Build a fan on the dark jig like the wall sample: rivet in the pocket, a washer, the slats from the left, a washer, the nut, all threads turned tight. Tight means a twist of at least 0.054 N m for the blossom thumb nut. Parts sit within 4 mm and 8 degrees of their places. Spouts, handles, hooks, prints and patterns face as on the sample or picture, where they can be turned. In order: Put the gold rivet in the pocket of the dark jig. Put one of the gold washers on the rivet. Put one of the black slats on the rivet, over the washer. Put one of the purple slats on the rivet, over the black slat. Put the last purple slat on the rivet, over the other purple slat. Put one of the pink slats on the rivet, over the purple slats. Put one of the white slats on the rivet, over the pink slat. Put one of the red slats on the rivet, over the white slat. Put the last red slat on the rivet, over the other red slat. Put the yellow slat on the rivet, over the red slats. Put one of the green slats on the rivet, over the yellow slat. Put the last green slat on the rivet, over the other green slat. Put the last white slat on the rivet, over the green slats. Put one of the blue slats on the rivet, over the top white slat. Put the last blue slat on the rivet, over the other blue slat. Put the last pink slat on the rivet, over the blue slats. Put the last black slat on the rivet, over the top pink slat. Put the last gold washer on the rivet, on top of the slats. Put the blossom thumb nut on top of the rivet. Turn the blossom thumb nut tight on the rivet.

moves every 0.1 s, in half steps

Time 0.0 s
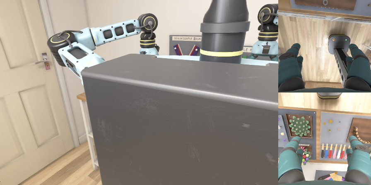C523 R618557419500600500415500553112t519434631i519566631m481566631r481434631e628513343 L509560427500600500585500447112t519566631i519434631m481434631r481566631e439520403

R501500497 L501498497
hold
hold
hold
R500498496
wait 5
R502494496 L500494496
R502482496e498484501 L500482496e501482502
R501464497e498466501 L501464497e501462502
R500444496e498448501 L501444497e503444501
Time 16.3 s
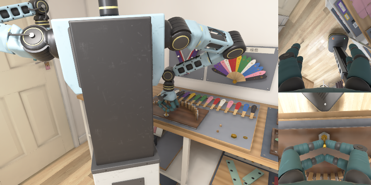C523 R537623469499600500421499561000t519492609i519508610m481507609r481493609e599531443 L390538470500600500599500516112t519566631i519434631m481434631r481566631e353499406

R501498497t500501499i500498498m500499499r500501499
R501496497t500500501i500501500m500501500r500501500
Rt500498500i500502500m500502500r500498500
R502492499t500496500i500504500m500504500r500495500
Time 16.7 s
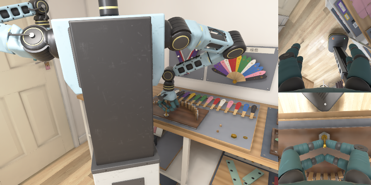C523 R537623469499600500421499561003t519491610i519510610m481508609r481493609e599531443 L390538470500600500599500516112t519566631i519434631m481434631r481566631e353499406

R500470500t500491499i500509499m500509500r500490500
R506446494i500508499
R537444476500504500500t500495499i500505499
R572458453500508500500t500499500
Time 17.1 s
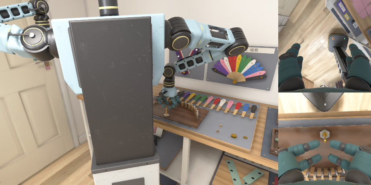C523 R538617468499600500421499561019t519483609i519517609m481516609r481484609e601527441 L390538470500600499599500516112t519566631i519434631m481434631r481566631e353499406

R603478435500510500500
R621490426500510500500e515376415
R625496421500510500500
R626498419500510500500
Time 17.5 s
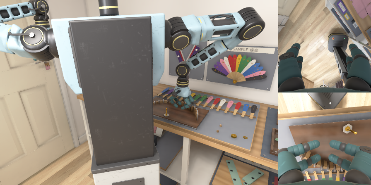C523 R553614460499600501424499565018t519483609i519517609m481517609r481483609e604508428 L390538470500600500599500516112t519566631i519434631m481434631r481566631e353499406

R624498415499512498500
R624498415499512498500
R625498417499512498500
R628498418500510500500
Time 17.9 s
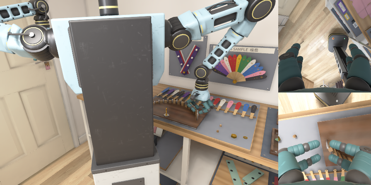C523 R575614445499600501429499570018t519483609i519517609m481517609r481483609e601492419 L390538470500600499599500516112t519566631i519434631m481434631r481566631e353499406

R628498418500510500500
R629498419499510498500
R629498419499510498500
R629498419499512498500
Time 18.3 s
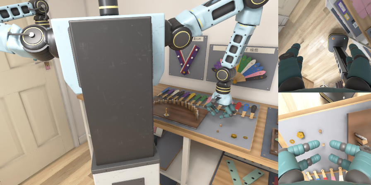C523 R595614433499600500433499574018t519483609i519517609m481517609r481483609e597484421 L390538470500600500599500516112t519566631i519434631m481434631r481566631e353499406

R627498420499512498500
R624504422499510498500
R603530435502508499500
R577560450502506499500
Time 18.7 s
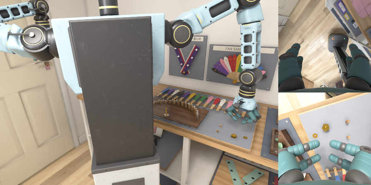C523 R614615421499600500437499578018t519483609i519517609m481517609r481483609e598487432 L390538470500600500599500516112t519566631i519434631m481434631r481566631e353499406

R544580469
R521582485
R507562496
hold
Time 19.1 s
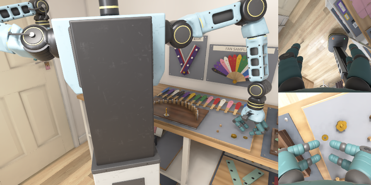C523 R620626417499600501438499579018t519483609i519517609m481517609r481483609e602499431 L390538470500600500599500516112t519566631i519434631m481434631r481566631e353499406

hold
hold
R497500499
hold
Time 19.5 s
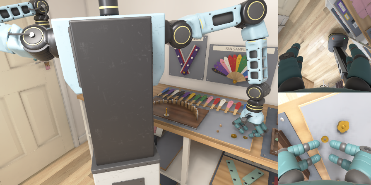C523 R620629417500600501438499579018t519483609i519517609m481517609r481483609e603501430 L390538470500600500599500516112t519566631i519434631m481434631r481566631e353499406

hold
R500508500498500501500
R501518502497500499500
R502522503
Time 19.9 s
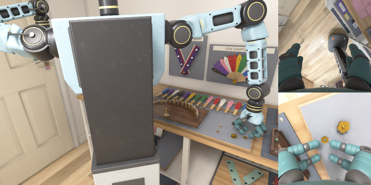C523 R620630418500600500438500579018t519483609i519517609m481517609r481483609e603502431 L390538470500600500599500516112t519566631i519434631m481434631r481566631e353499406

R501518502t500505500i500495500m500495500r500505500
R500514500
R500508500t500505500i500495500m500495500r500505500
R500506500t500505500i500495500m500495500r500505500
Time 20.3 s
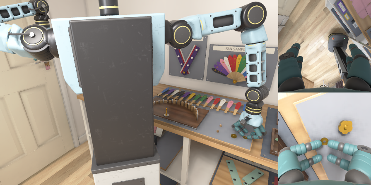C523 R620633418500600499438500579010t519488609i519513609m481512609r481487609e603504431 L390538470500600500599500516112t519566631i519434631m481434631r481566631e353499406

Rt500505500i500495500m500495500r500505500
Rt500505500i500497500m500495500r500505500
Rt500500499i500500499m500495500r500505500
Rt500502498i500498498m500499499r500501499
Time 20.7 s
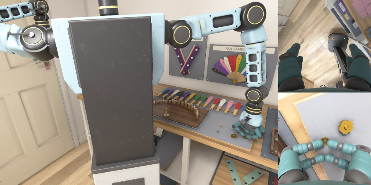C523 R620633418500600499438501579007t519490610i519513610m481507609r481493609e603504431 L390538470500600500599500516112t519566631i519434631m481434631r481566631e353499406

Rt500503497i500495497m500498498r500502498
Rt500504498m500498497r500502497
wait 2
R500500500
R500498500
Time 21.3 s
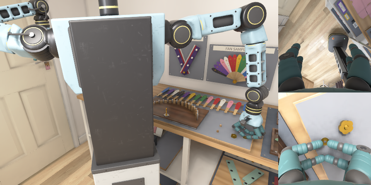C523 R620633418500600499438501579007t519490609i519513609m481506608r481493608e603504431 L390538470500600500599500516112t519566631i519434631m481434631r481566631e353499406

R498488501
R496474500
R489450504
R478428510
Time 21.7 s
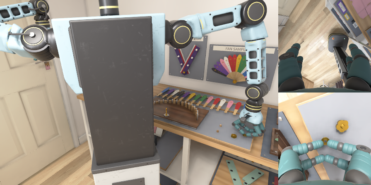C523 R619628419500600499438501579006t519490609i519513610m481506608r481493608e603501431 L390538470500600500599500516112t519566631i519434631m481434631r481566631e353499406

R457410525
R435406539
R409426554
R390454565
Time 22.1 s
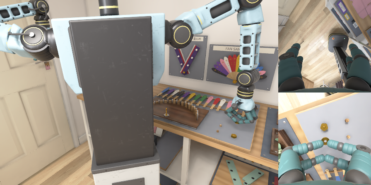C523 R609615425501600499438501579006t519490609i519513610m481506608r481493608e598486431 L390538470500600500599500516112t519566631i519434631m481434631r481566631e353499406

R375480571
R370492574i500494496
R369498577
R370498579
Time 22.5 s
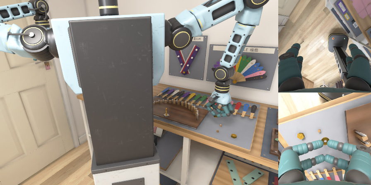C523 R592614435501600499438501579006t519490609i519513610m481506608r481493608e598484420 L390538470500600500599500516112t519566631i519434631m481434631r481566631e353499406

R370498579
R371498581
R374498581
R375498583
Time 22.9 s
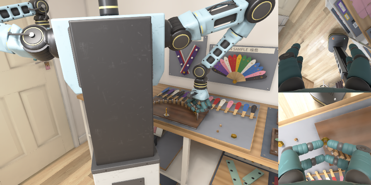C523 R572614448500600499438501579006t519490609i519513610m481506608r481493608e602494420 L390538470500600500599500516112t519566631i519434631m481434631r481566631e353499406

R373498580
R371500573
R377500570
R385504565
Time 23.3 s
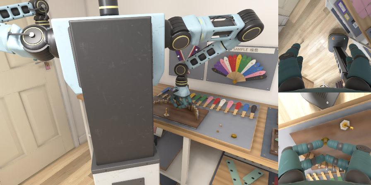C523 R549614461500600499438501579006t519490609i519513610m481506608r481493608e604512431 L390538470500600500599500516112t519566631i519434631m481434631r481566631e353499406

R404510554
R427514541
R454512525
hold
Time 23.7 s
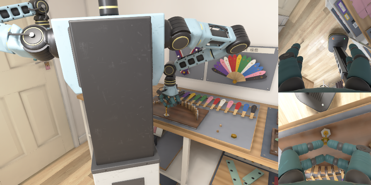C523 R538616468500600499438501579006t519490609i519513610m481506608r481493608e601526441 L390538470500600500599500516112t519566631i519434631m481434631r481566631e353499406

hold
Rt500502499i500493495
hold
hold
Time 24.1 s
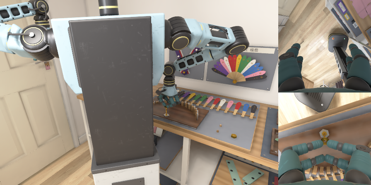C523 R538616468500600500438501579006t519490610i519512609m481506608r481493608e600527442 L390538470500600500599500516112t519566631i519434631m481434631r481566631e353499406

R502504496
R504508495501500502500
R504514495
R502518496
